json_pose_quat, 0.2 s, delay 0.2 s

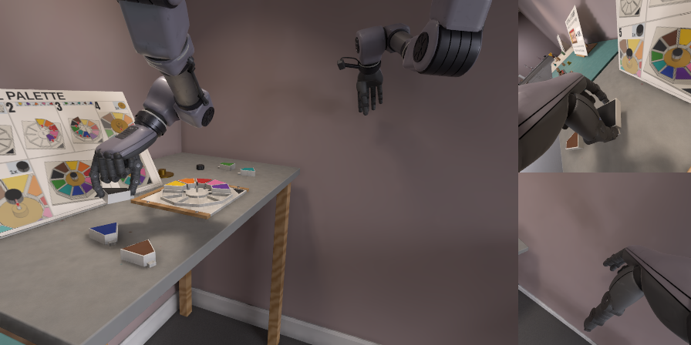R 505 -191 241, 0 -17 -99, 98 -22 4, 96, tips 15 -12 123, 26 105 124, 5 106 125, -16 106 122, -40 102 103. L 38 418 78, -6 6 -100, 76 -64 -9, 29, tips 15 -15 124, 23 -73 126, 5 -45 63, -12 -43 56, -28 -39 51. Base. Camera -554 112 286, 97 3 -25, 4 -100 5
{"right": {"position": [0.505, -0.191, 0.241], "rotation": [0.066, 0.779, 0.622, -0.052], "gripper": 0.096, "thumb": [0.015, -0.012, 0.123], "index": [0.026, 0.105, 0.124], "middle": [0.005, 0.106, 0.125], "ring": [-0.016, 0.106, 0.122], "little": [-0.040, 0.102, 0.103]}, "left": {"position": [0.038, 0.418, 0.078], "rotation": [0.040, -0.906, -0.421, 0.016], "gripper": 0.029, "thumb": [0.015, -0.015, 0.124], "index": [0.023, -0.073, 0.126], "middle": [0.005, -0.045, 0.063], "ring": [-0.012, -0.043, 0.056], "little": [-0.028, -0.039, 0.051]}, "base": [0.000, 0.000, 0.000]}

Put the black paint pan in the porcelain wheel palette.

{"right": {"rotation": [0.065, 0.779, 0.622, -0.052]}, "left": {"position": [0.136, 0.366, 0.078], "rotation": [0.066, -0.881, -0.468, 0.028], "gripper": 0.014, "thumb": [0.016, -0.027, 0.123], "index": [0.022, -0.061, 0.124], "little": [-0.027, -0.039, 0.052]}}
